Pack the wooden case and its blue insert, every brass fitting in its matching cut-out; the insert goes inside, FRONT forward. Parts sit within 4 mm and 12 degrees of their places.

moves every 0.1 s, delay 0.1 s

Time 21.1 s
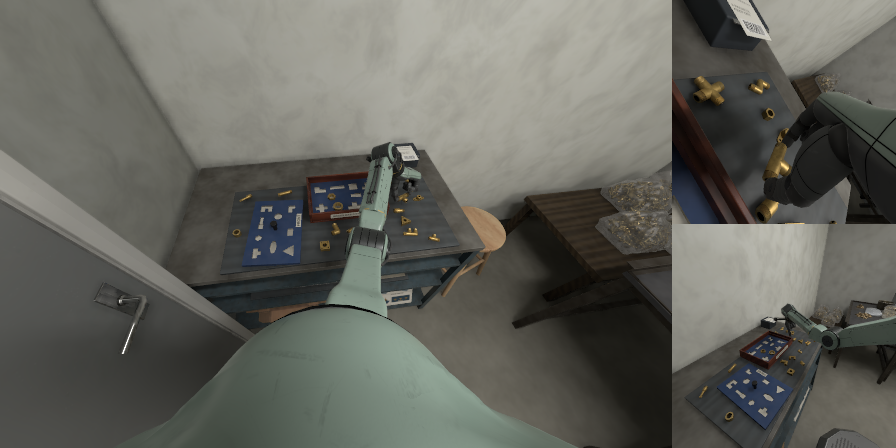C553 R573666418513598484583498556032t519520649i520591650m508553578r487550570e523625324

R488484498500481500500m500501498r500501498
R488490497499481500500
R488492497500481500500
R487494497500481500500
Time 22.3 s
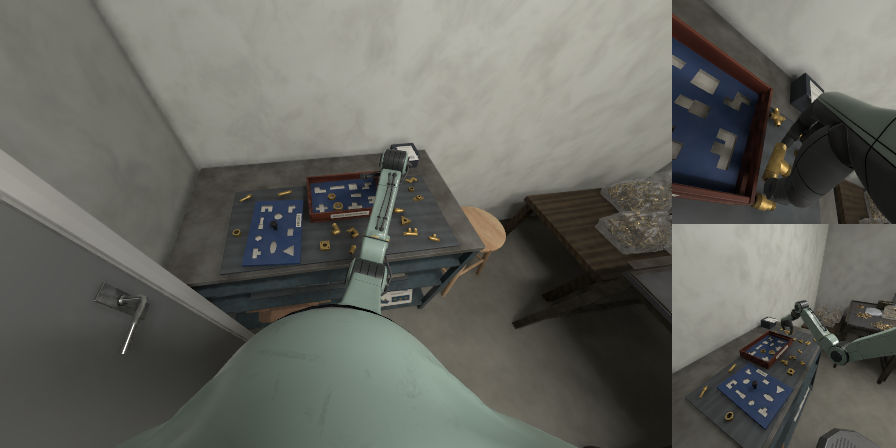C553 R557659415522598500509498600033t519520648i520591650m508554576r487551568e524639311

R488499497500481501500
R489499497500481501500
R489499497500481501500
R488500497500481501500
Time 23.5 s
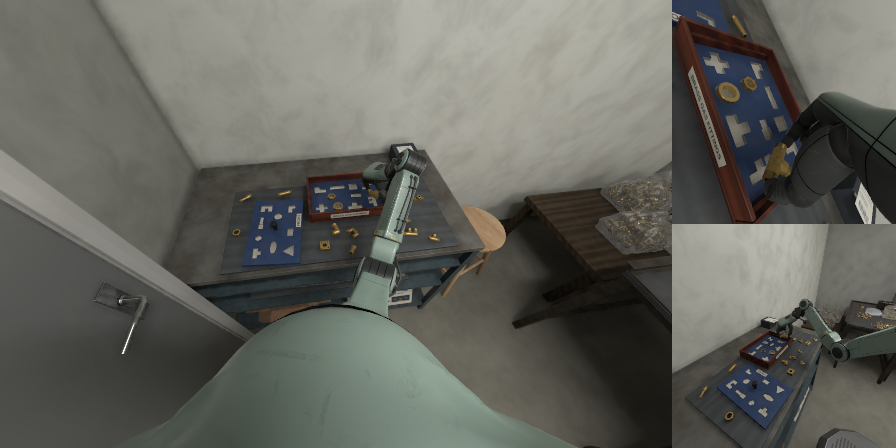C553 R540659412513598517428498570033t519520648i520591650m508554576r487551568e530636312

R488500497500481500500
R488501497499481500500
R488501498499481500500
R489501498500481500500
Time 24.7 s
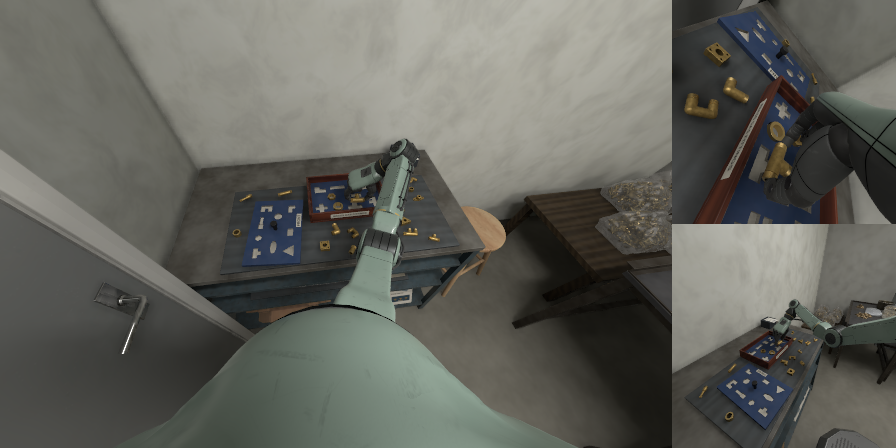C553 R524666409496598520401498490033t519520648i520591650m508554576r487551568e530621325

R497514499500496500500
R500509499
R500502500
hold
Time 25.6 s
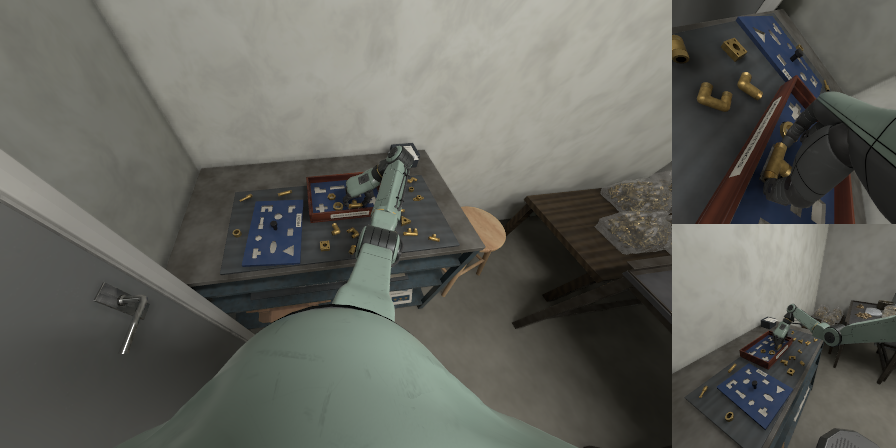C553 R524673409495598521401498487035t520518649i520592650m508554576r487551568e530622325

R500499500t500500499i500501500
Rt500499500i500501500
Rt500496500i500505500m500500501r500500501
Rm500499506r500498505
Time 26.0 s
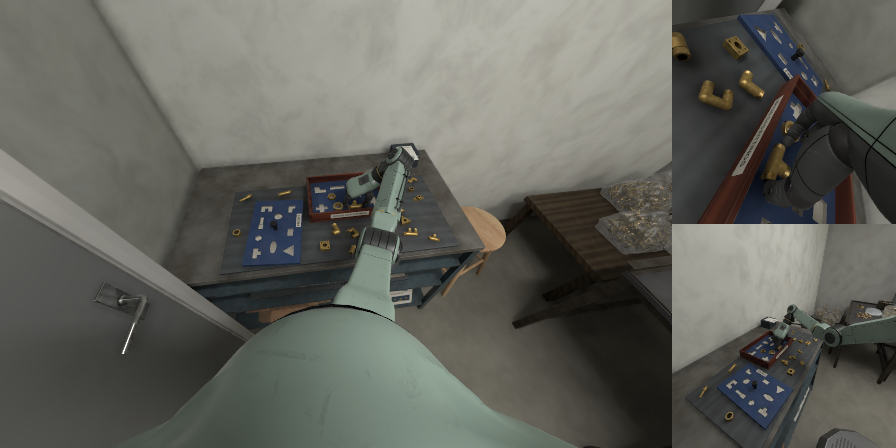C553 R524673409495598521401498487037t519517648i520593650m508554576r487551568e530622325

R500499500t500498500m500500507r500499506
R500497500m500500507r500499507
R500491500m500500507r500499507
R499484498500501500500m500499506
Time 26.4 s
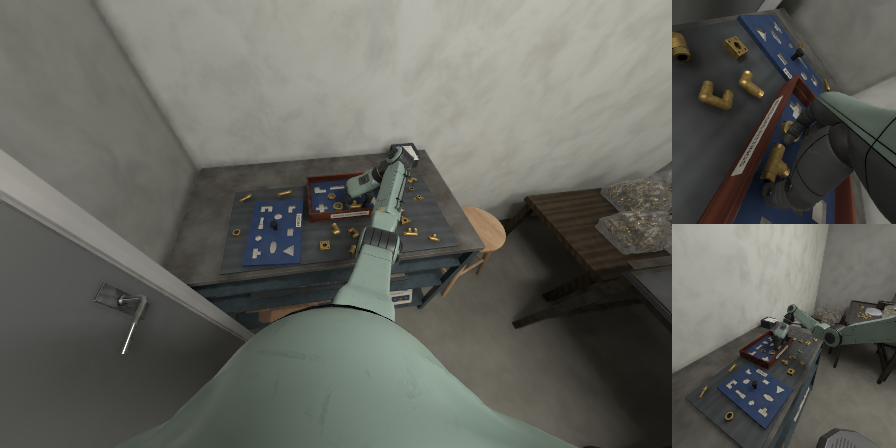C553 R524672409495598521401498487042t520515648i520597650m508553584r487549575e530622325

R495478493498504500500
R491477488497506500500r500500501
R493485491498504500500
hold
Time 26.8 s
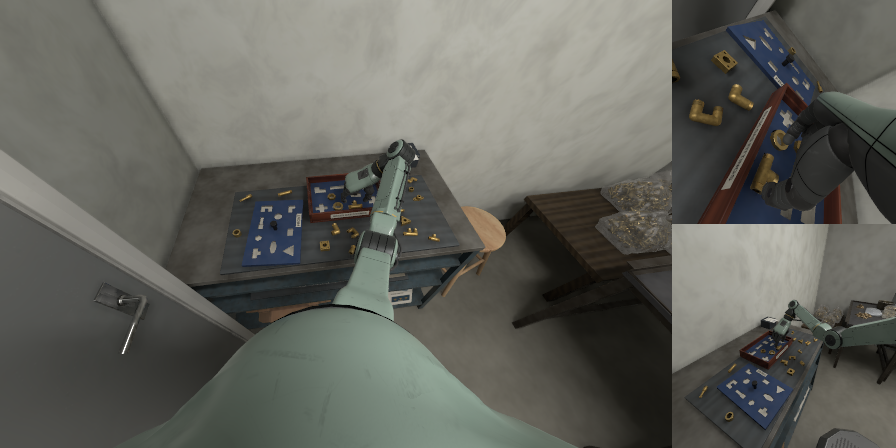C553 R522662406497598519400498493041t519515648i520597650m508552589r487548579e528626322

R500500500
hold
R499499498500501500500t500502500i500498500
R494497491498505500500t500505500i500495500
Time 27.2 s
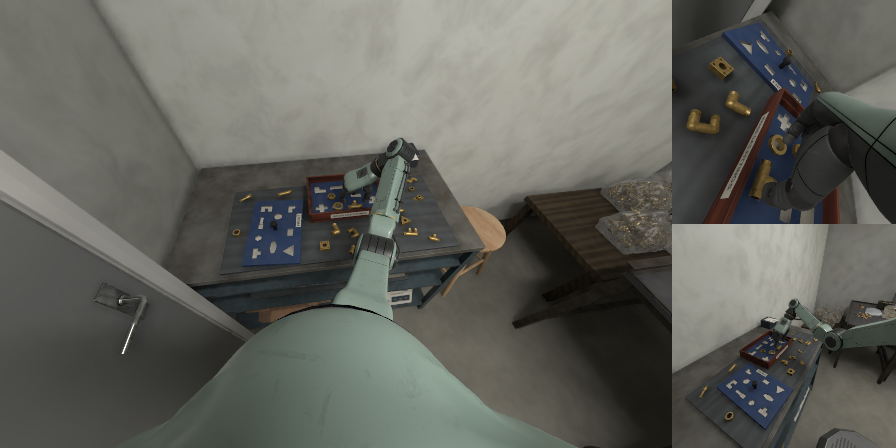C553 R521662405497598519400498493041t519515648i520597650m508552589r487548579e528626322

R488495483496509500500
R484495478495512500500t500505500i500495500
R483498476495514501500t500504500i500495500
R483500475495515502500
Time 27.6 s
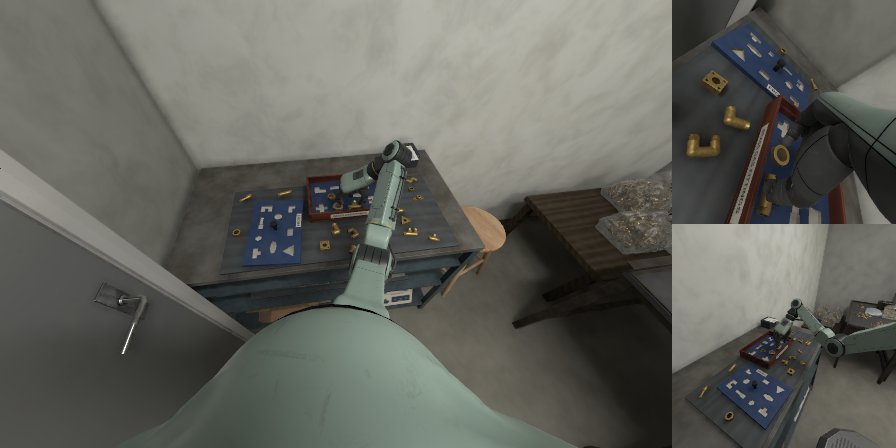C553 R516660397499599514400498509033t519520648i520592650m508552589r487548579e524636314

R482501474495515502500t500503500i500497500
R481504473494514503500t500501500i500498499
R481509473493513503500t501506500i501493499m500500498r500500498
R485516478494510502500t500501500i499500500m500500501r500500501
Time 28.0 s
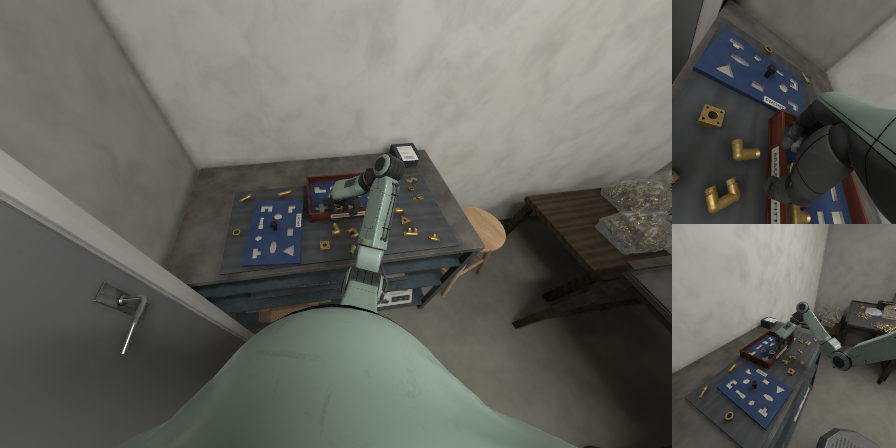C553 R508661385498600506405496531028t519523648i520588650m508552589r487548579e519646303

R491519486496506501500t500503500i500498500m500500501r499500500
R496512494t499499500i499503500r500500501
R499504499t500499500
hold
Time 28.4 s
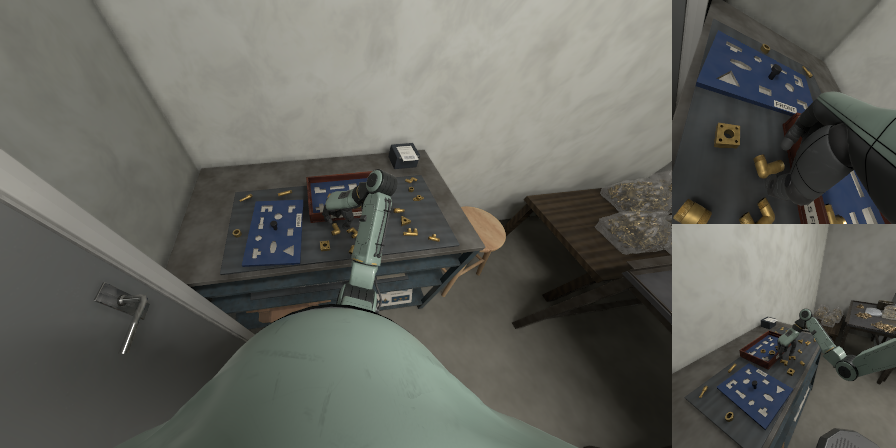C553 R504667380498600502408497539025t519525648i520587649m508552590r486548579e517650298

hold
R499511499t500501500
R499521499t500505500i500497500
R500521500
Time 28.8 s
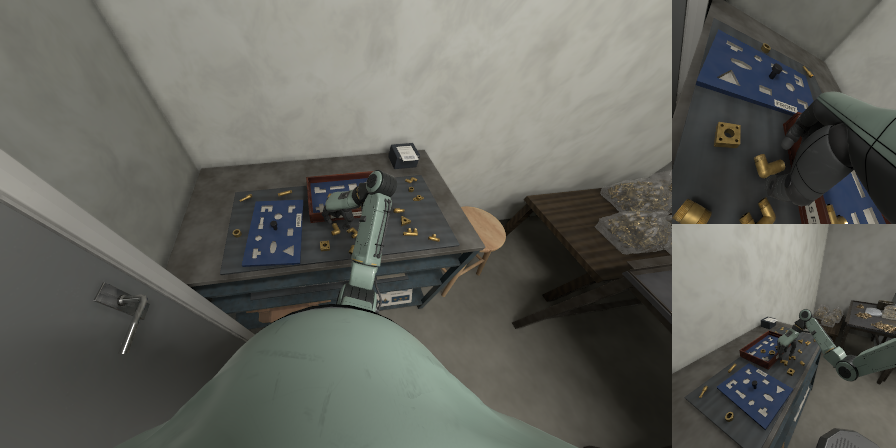C553 R504671379497600501408497538026t520525648i519588649m508552590r487548579e517651296

R501516500i500497500
R500511500500500500500t500503500i500497500
R500506500t500503500i500497500
R500502500t500503500i501497500
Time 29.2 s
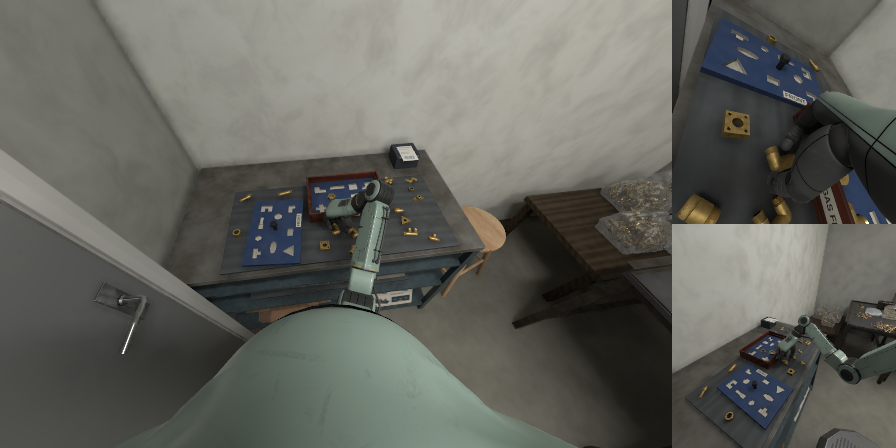C553 R504677380497600501408497538019t520530648i520585650m508552590r487548579e516652295

Rt500503500i501497500
R500500500t500503500i500497500
Rt500503500i500497500
Rt500503500i500497500
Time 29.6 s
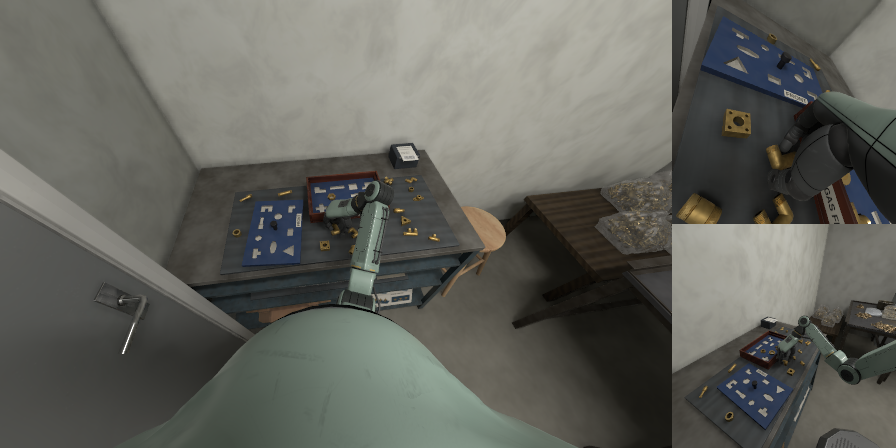C553 R504677380497600501408497538014t520533648i520581650m508552590r487548579e516652294

Rt499504500i500497500
Rt500499500i500501500
Rt500504499i500495499m500500499r500500499
Rt501510497i501489497m500499496r500500496
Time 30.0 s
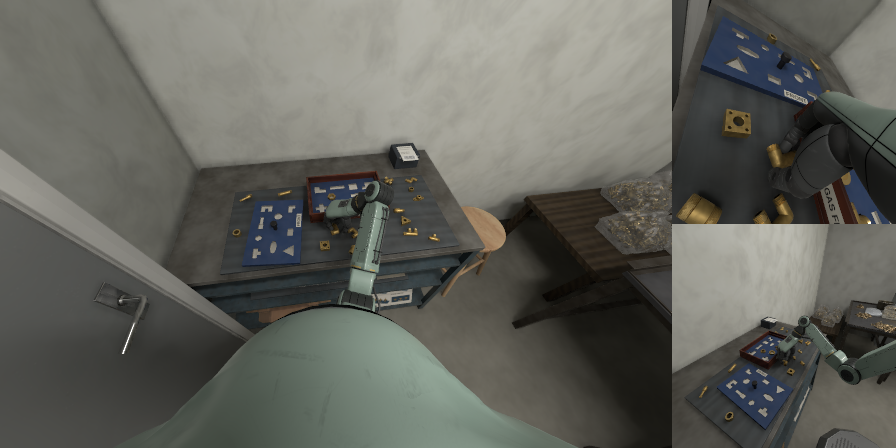C553 R504677380497600501408497538012t520535649i520580650m508552590r487548579e516652294

Rt501514496i502486496
R500497500m500500496r500500496
R500494500t501514496i502487497m500500496r500500497
R500489500m500500496r500500497
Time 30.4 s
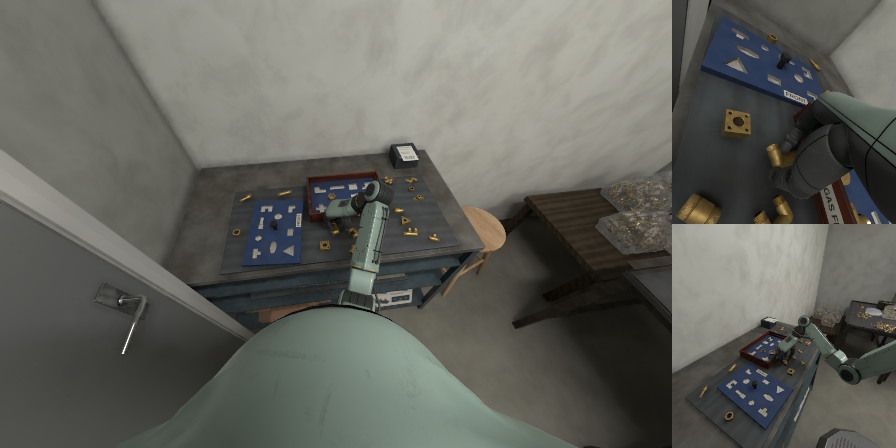C553 R504676380497600501408497538010t520536648i521578649m508552584r487548574e516652295

R500484500m500500496r500501497
R499475502500502501500m500500496r500501497
R498468505500505501500
R496470510500510500500m500500497r500501497
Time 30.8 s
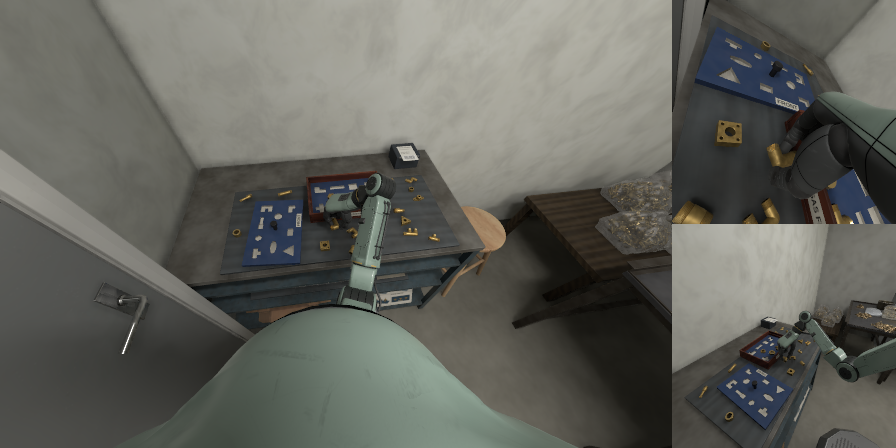C553 R504666381497600501409496542009t520536648i521578650m508552579r487549571e517650298

R493478516499516500500
R492487519500518500500m500501498
R493493519500518500500r499502499
R493497518500518500500
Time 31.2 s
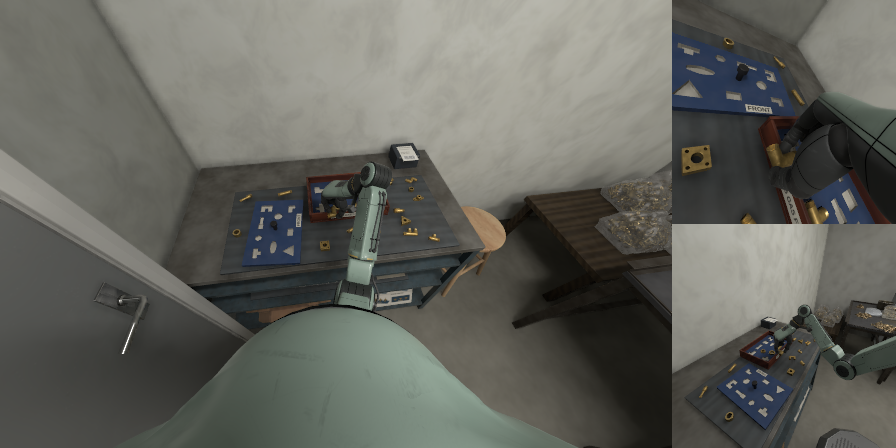C553 R501660388497600501423497564010t520536648i521578650m508553577r487551568e515648301

R493499518501519500500m500502499r500501499
R492500517501519500500
R492500518501518500500
R493500519501518499500
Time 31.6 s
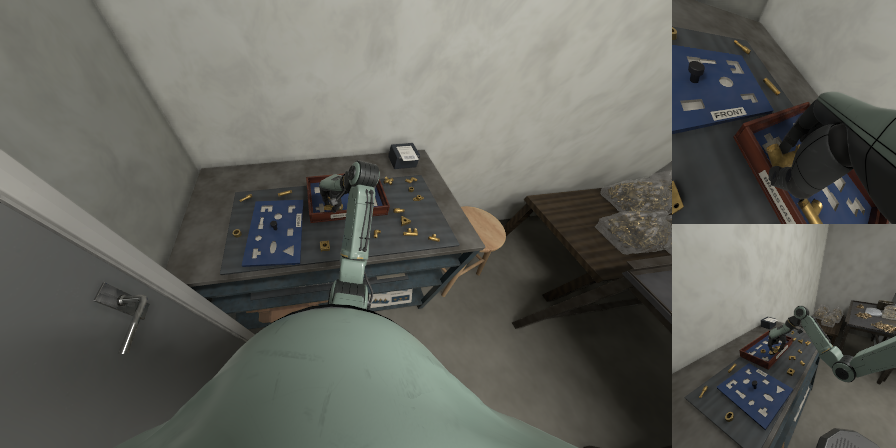C553 R498659396497600502444497583011t520536648i521578650m508554576r486552567e511649301

R493500518500518499500
R493499518500518500500
R492500518501518500500
R492500518501519499500
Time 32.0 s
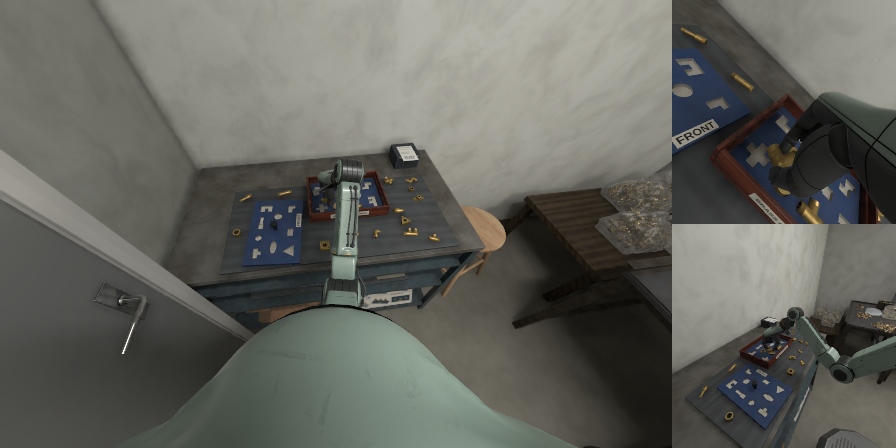C553 R494659405498600502469497595011t520536648i521578650m508554576r486552567e506648303

R492499518501519499500
R493499518501518500500
R493500518501518500500
R493501518500518499500
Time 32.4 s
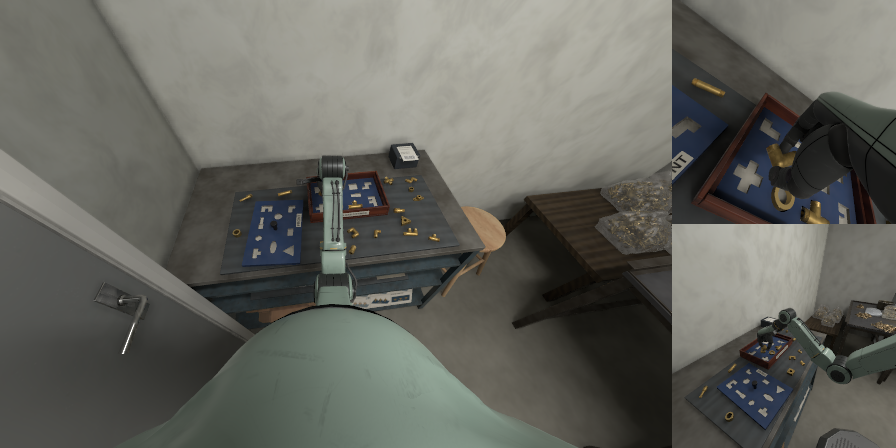C553 R491659413499600503497497600011t520536648i521578650m508554576r486552567e501645306

R492500518500518499500
R492500518501518500500
R492501518501518500500
R493503518500518499500
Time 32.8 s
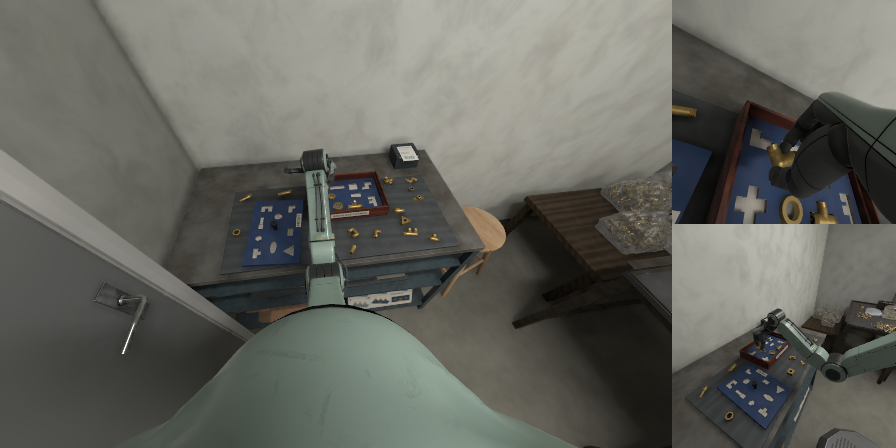C553 R488660421500600503525497597011t520536648i521578650m508554576r486552567e495640312

R493503519500518499500
R492505519501518500500
R492508518501518500500
R493514516500517499500
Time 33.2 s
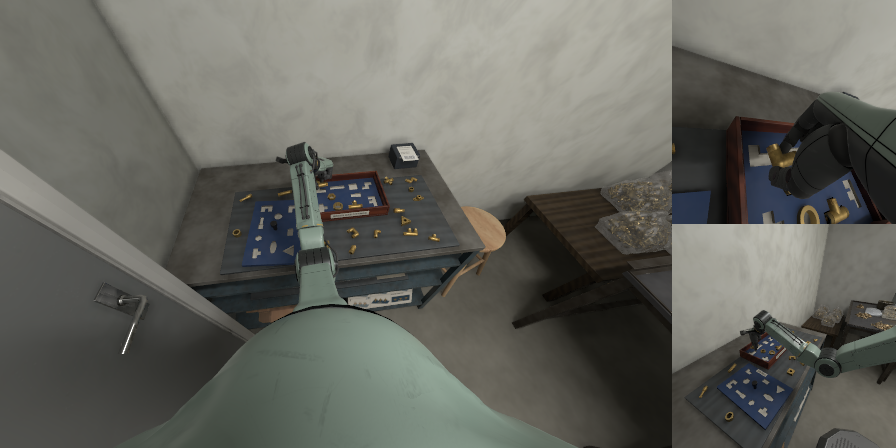C553 R485663430501600502551497586011t520537648i521578650m508554576r486552567e489632319

R494518514500514499500
R497518508500508500500
R499514502501503500500
R500508500
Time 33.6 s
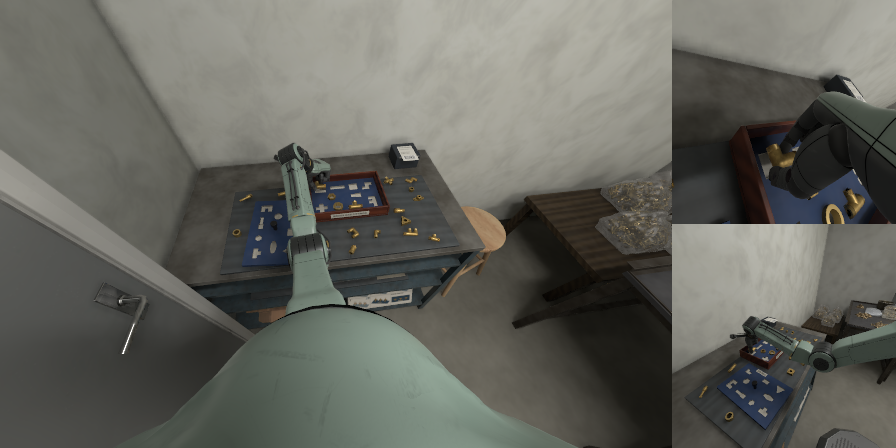C553 R483670433502600502563497578011t520537648i521578650m508554576r486552567e486627323

hold
hold
R500501498499500498500
R499503496499500497500
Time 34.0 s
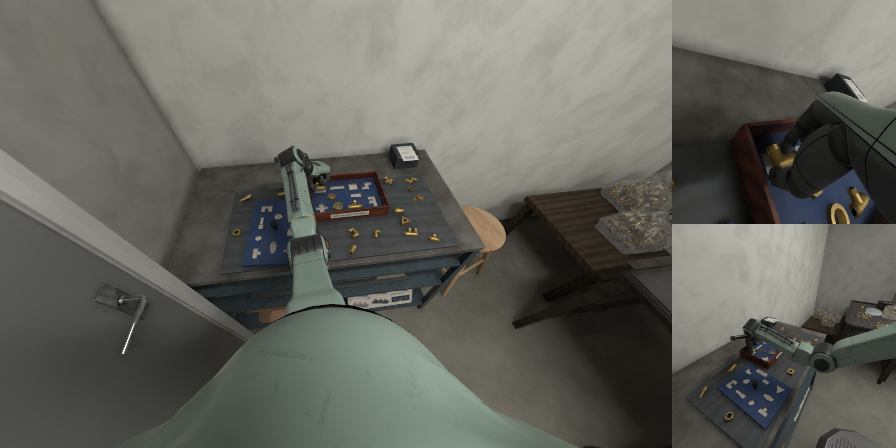C553 R483671433503600502563496578011t520537648i521578650m508554576r486552567e485627323

hold
hold
hold
hold
R500501499t501506498i501493498
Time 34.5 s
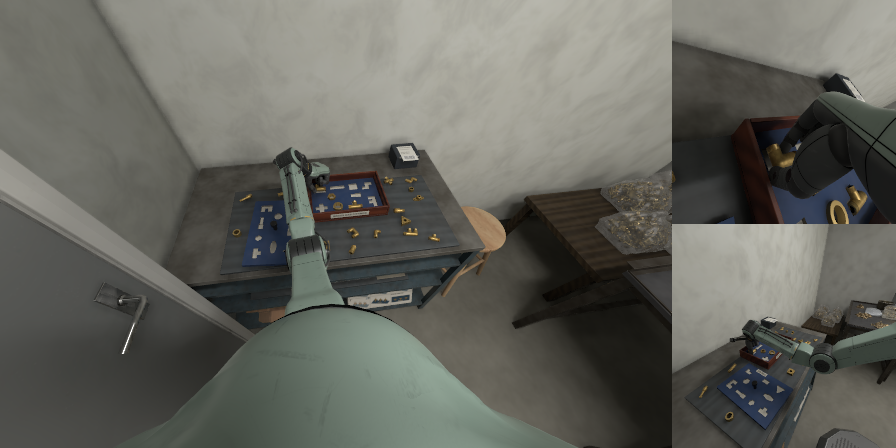C553 R483672433504600502563496578011t520537648i521578650m508554576r486552567e485628322

Rt500499500i500499500
Ri500501500
R500500500
R500500500t500498500i500502500m500500501r500499501
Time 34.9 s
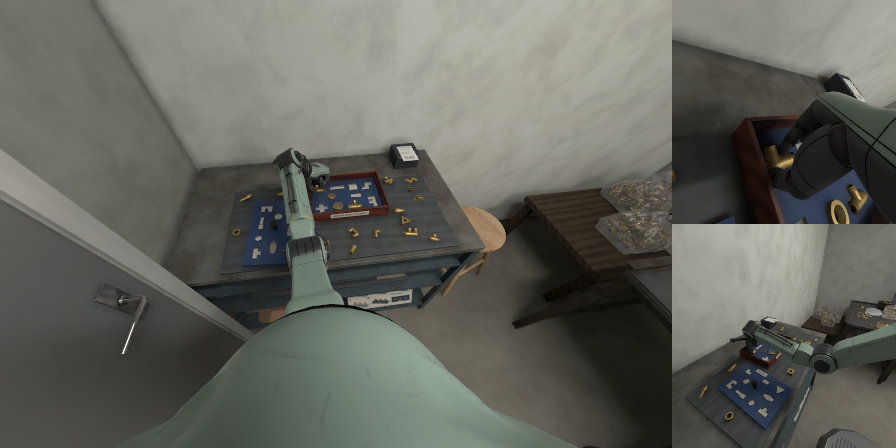C553 R483672432504600502563496578012t520535648i521579650m508555576r486552567e485628322

Rt500496500i500503500m500499506r500498506
R500499500t500496500m500498509
R500497500m500498509r500499507
R500491500t500497501i499500500m500499506r500499506
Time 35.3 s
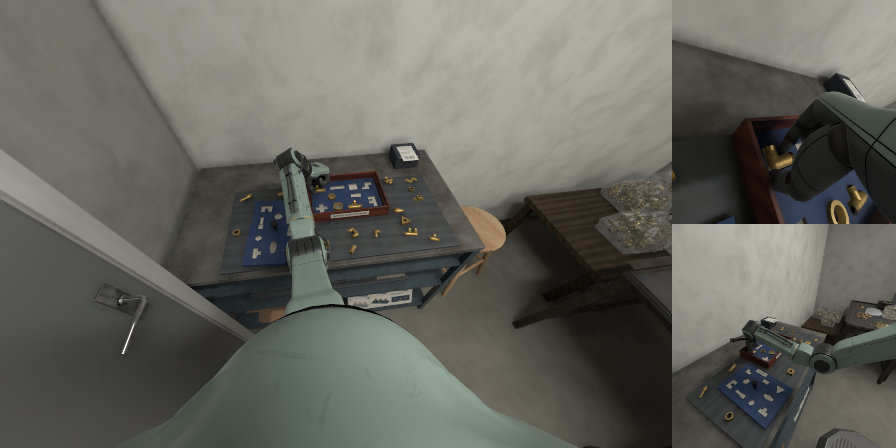C553 R483672432504600502563496578016t519532648i521582650m508552584r487550574e485628322

R500483500t500498501i499500500
R500471499m500500503r500499503
R500464498
R500467498r500500501
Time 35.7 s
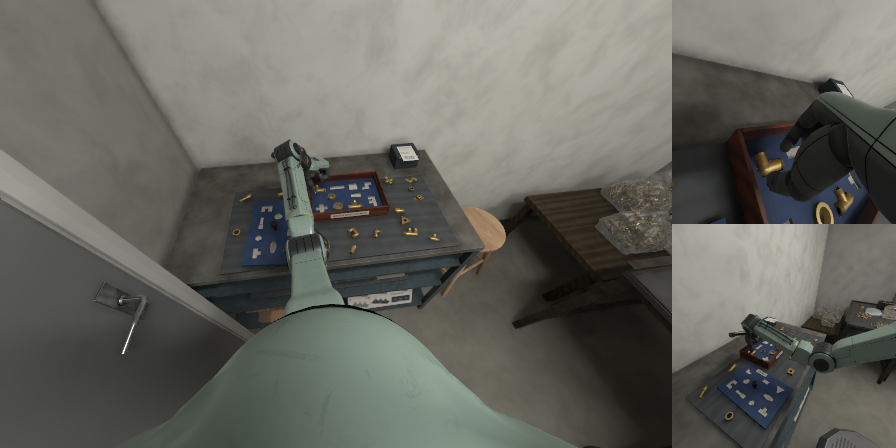C553 R483660432504600502563495578018t519530649i520582650m508552589r487548579e485626324

R501476497r500500501
R500488498
hold
R500500500
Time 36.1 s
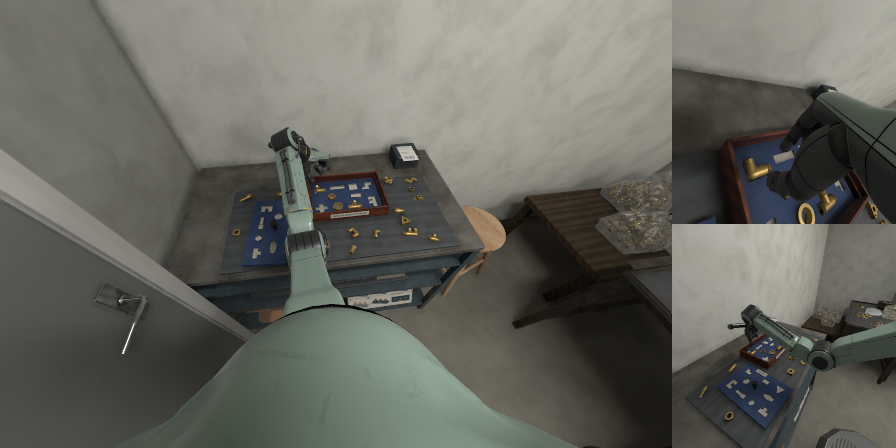C553 R483654431504600502563496578018t519529649i520582650m508552589r487548580e484625324

hold
hold
R502500498 B501500501
R503500497 B503500503
R504500495500501500500 B505500505
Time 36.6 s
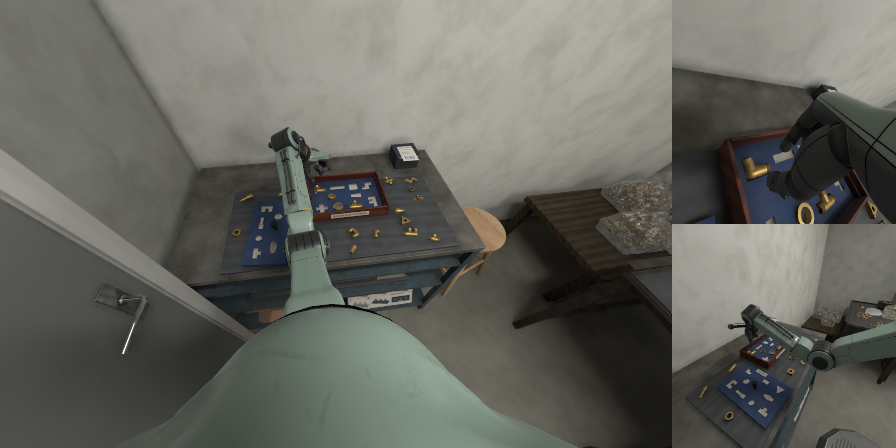C553 R484654431504600502562496578018t519529649i520582650m508552589r487548580e485626324

R505501494 B507500507
R507501492 B509500509
R509500490499501500500 B511500511
R511500489499502500500 B512500513
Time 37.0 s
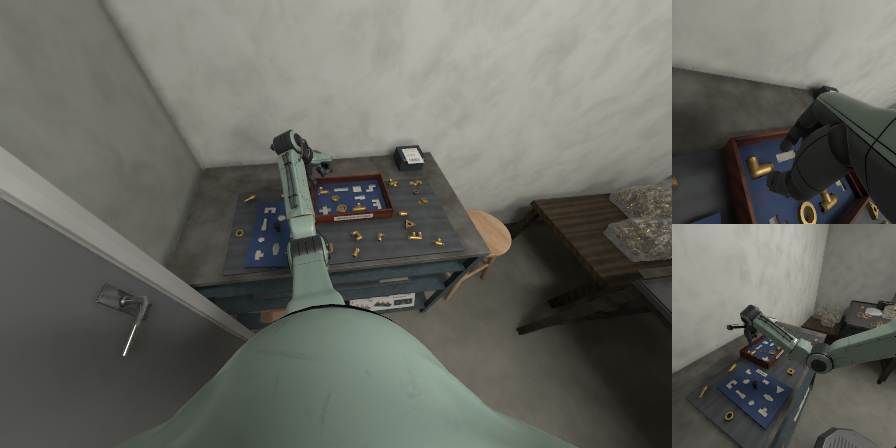C553 R487654427504600502564496577018t519529649i520582650m508552589r487548580e486629322

R514501488500502500500 B514500514
R516500487500502500500 B515500514
R518500486500503500500 B515500514
R520500486500503499500 B515500515
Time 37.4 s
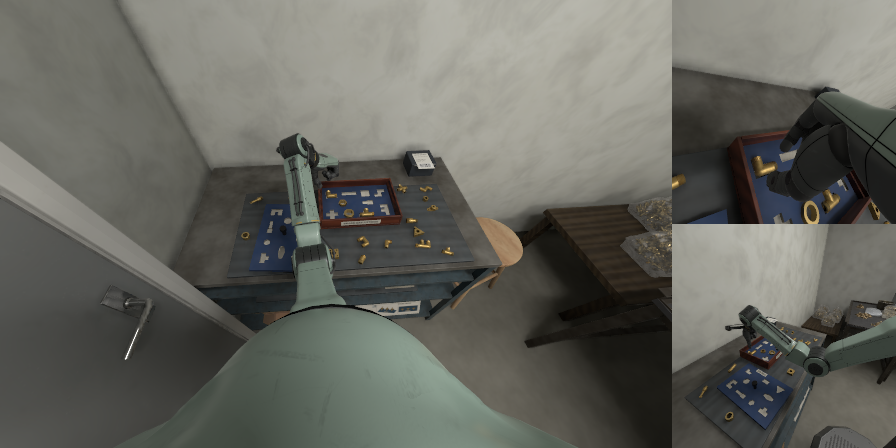C553 R494654421504600502566496575018t519529649i520582650m508552589r487548580e489634318

R520500485499503499500 B515500516
R519500485499503500500 B515500516
R519501485499503500500 B515500515
R520500486500503500500 B514500514
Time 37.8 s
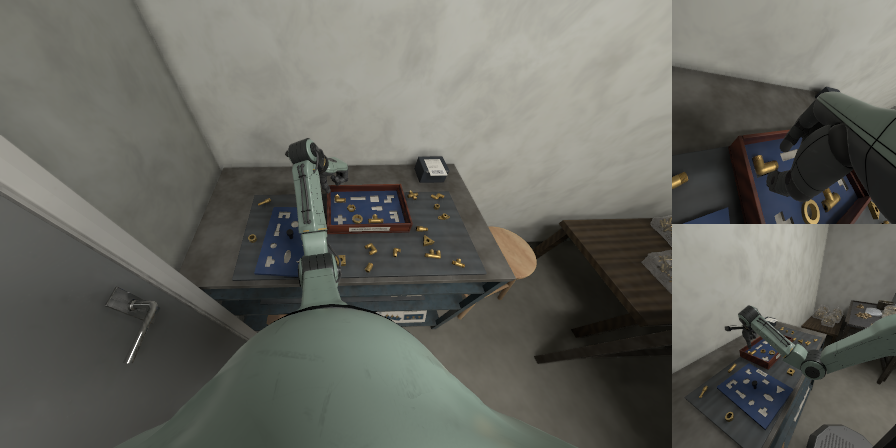C553 R503654414505600501570496572018t519529649i520582650m508552589r487548580e493638314

R519500487500503500500 B513500513
R518500488499503500500 B512500511
R517500490 B510500510
R515500492500502500500 B508500508
